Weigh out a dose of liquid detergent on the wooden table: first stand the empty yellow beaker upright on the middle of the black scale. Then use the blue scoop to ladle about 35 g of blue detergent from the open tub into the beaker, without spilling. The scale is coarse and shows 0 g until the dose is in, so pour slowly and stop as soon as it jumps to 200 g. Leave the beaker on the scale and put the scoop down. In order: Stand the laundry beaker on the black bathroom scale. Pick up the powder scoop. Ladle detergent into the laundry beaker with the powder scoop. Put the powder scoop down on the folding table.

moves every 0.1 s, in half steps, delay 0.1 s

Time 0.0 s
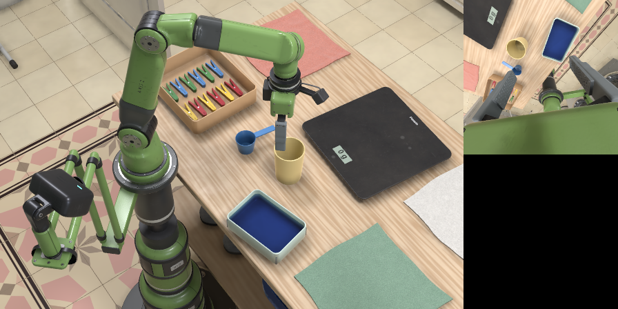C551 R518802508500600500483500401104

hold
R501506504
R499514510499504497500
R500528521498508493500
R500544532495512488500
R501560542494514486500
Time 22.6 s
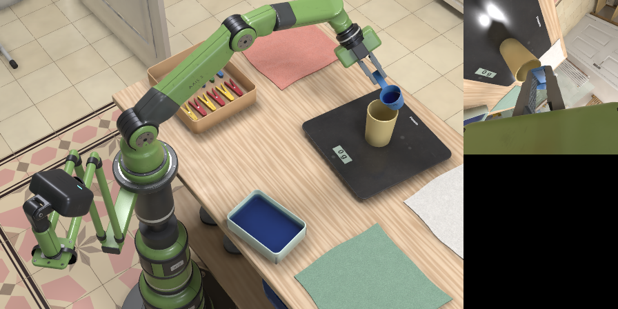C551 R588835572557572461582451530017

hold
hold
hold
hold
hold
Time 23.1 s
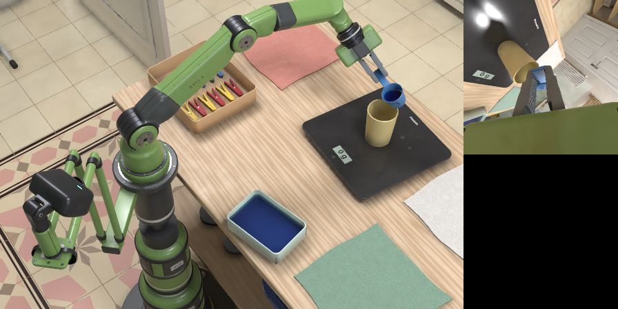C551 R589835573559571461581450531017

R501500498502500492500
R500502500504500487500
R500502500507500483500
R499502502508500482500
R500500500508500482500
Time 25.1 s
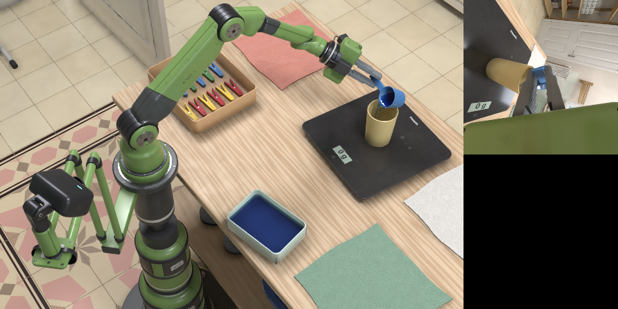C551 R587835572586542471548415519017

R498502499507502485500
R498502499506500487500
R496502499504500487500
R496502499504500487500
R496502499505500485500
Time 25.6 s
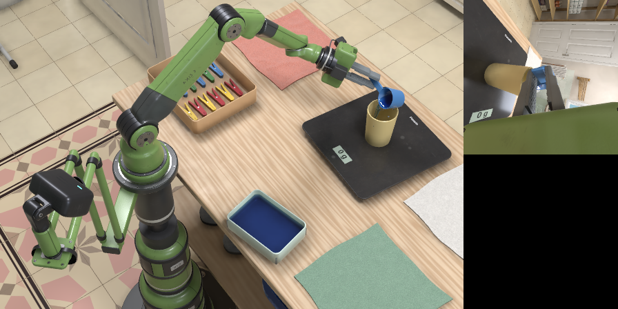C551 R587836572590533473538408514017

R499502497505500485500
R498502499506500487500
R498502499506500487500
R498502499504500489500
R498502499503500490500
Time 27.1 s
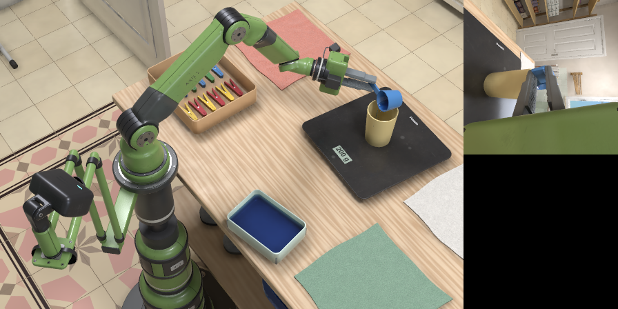C551 R586837572596514475516402506017

R498498499504500489500
R498500499503500490500
hold
R499502497501500498500
hold
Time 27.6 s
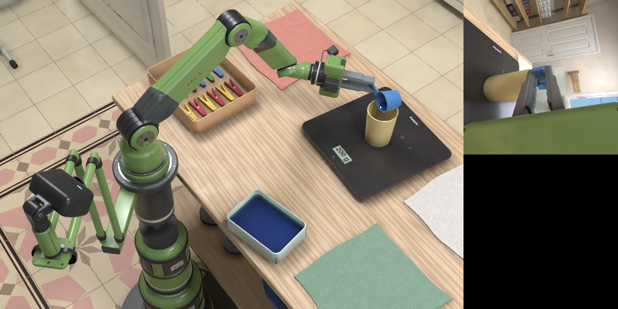C551 R585837572596508475509400504017

hold
hold
hold
R502498501499500504500
R502498501498500508500
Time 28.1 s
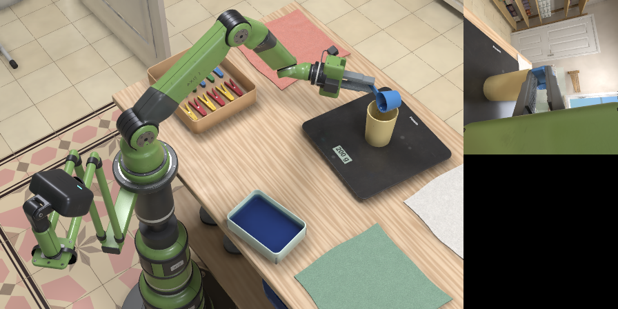C551 R585837571596508475509400504017

R504498501493500515500
R504500501491500522500
R506496502488500530500
R508496502487500534500
R508496502484500537500
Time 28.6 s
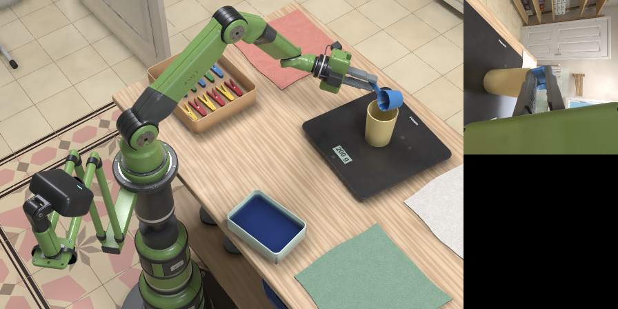C551 R586836572594523474527404510017

R507498504484500537500
R505496504486500538500
R506498502486500538500
R506496502484500539500
R504498501484500539500
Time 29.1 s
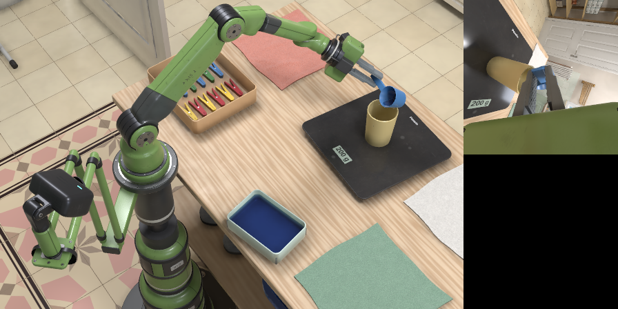C551 R588835572582549469556420521017

R502496501484500539500
R498496499486502538500
R488494498489506534500
R477496495492510531500
R461496490496518526500
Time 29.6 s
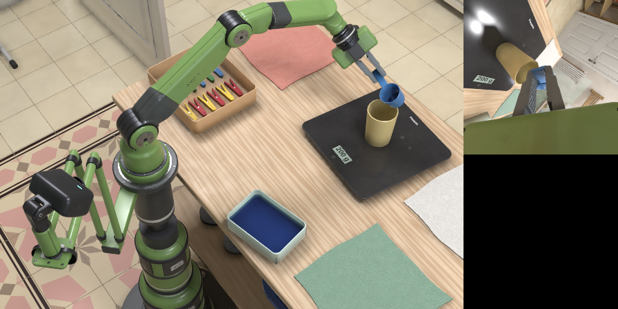C551 R587834572562568461579444526017

R449498488499526523500
R437500486503532518500
R430502484503536516500
R426504483504538514500
R425506485506540514500
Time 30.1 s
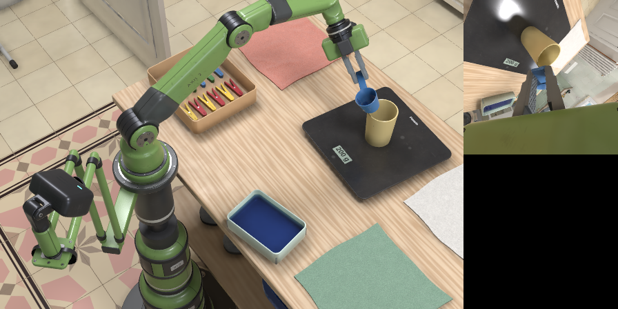C551 R573834569538578450591458504017

R425512485506540514500
R425518485505538516500
R426528487503538516500
R426534487504538514500
R426538487504538514500
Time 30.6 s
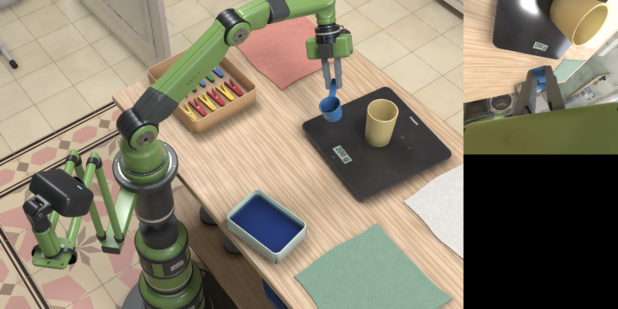C551 R554838566510584446591470471017

R426538489506538514500
R425538491506538514500
R425538491506538514500
R425538491506538514500
R427538492506538514500
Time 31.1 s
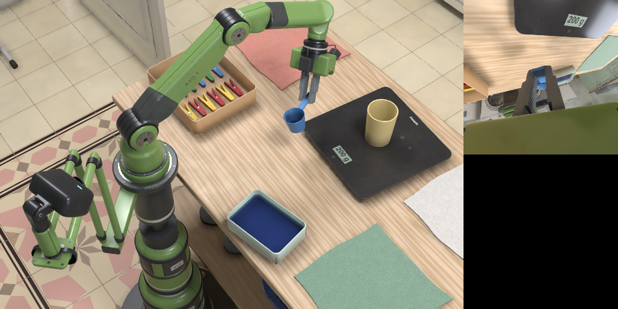C551 R535848564483586451579483441017

R427538492506538514500
R429538492506538514500
R430538495506538514500
R434538496504534514500
R442544496505530512500
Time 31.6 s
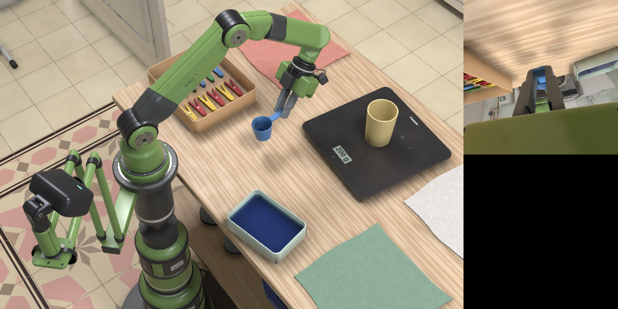C551 R517858563458584466557495418017

R457548497503524509500
R471550497502516507500
R485548500
R494540500502502501500
R497530501
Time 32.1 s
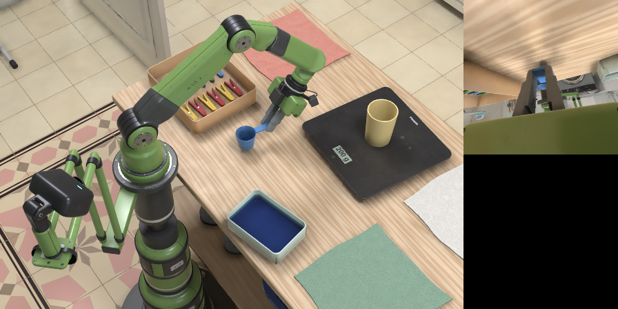C551 R508870562449582474544500410017

R500518500
hold
hold
hold
R500500500
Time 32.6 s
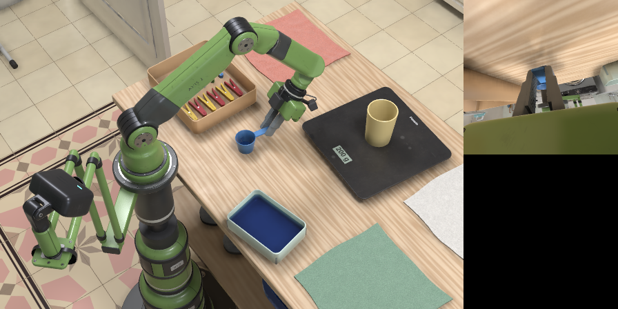C551 R508873562449582475544500410017

R500500500499500502535
hold
hold
hold
hold
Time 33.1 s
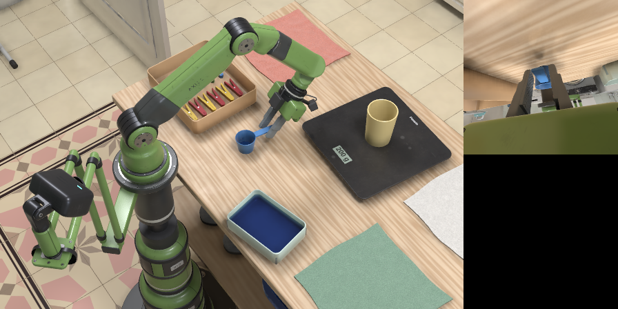C551 R508873562448582475544500410036

hold
R502498501500500500507
R504488501
R507472504500500500520
R513446506
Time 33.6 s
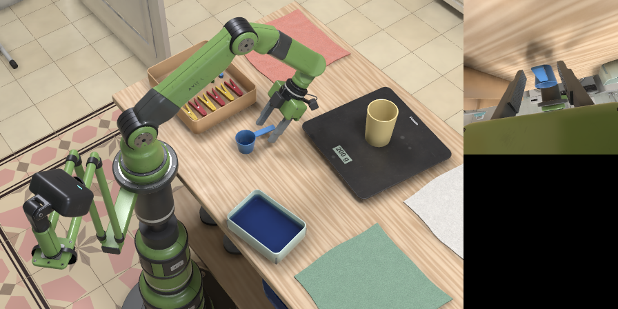C551 R509872562448582475544500410059

R518428510500500500531
R522418511
R520422510500500500517
R515440507
R509460505
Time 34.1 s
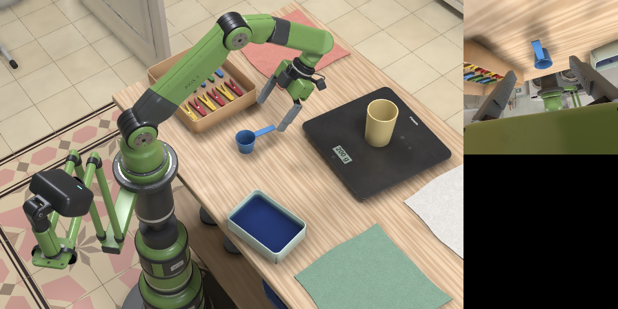C551 R513853565449582475544500410104

hold
R502494501
R500500500
hold
hold
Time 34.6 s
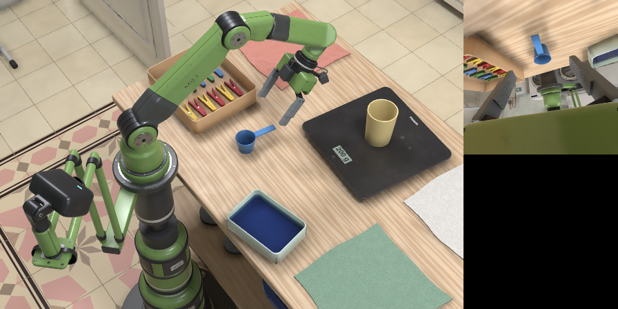C551 R514850565448582475544500410104

hold
hold
hold
hold
hold
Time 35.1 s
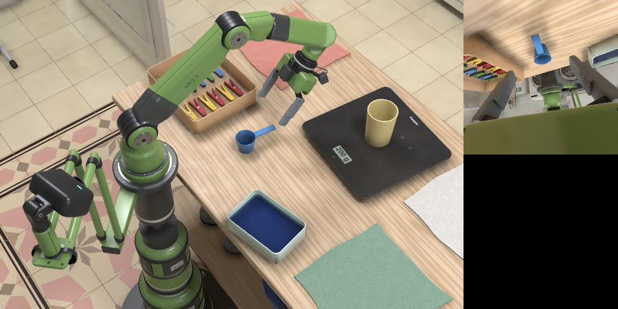C551 R514850565448582475544500410104

hold
hold
hold
hold
hold
